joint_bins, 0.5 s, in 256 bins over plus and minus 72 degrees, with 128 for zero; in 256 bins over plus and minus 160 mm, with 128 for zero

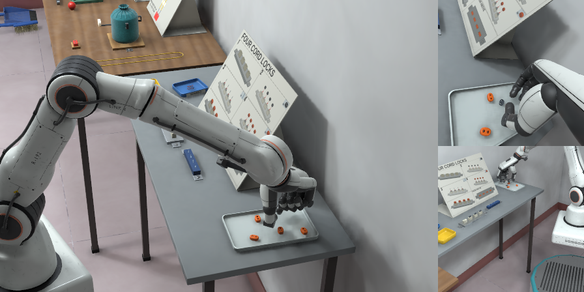R joints 37 22 96 26 61 -103, 609 -257 25, 0 0 -100, 90 43 0, 4, tips 25 48 155, 25 86 157, 9 62 105, -14 57 94, -30 55 84. Torso joints 342. Base. Camera -268 -1226 1077, 49 68 -55, 82 -58 1

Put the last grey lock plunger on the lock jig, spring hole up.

127 128 134 132 123 126 9 128 128 128 128 128 128 128 128 128 128 128 128 128 128 128 128 128 128 128
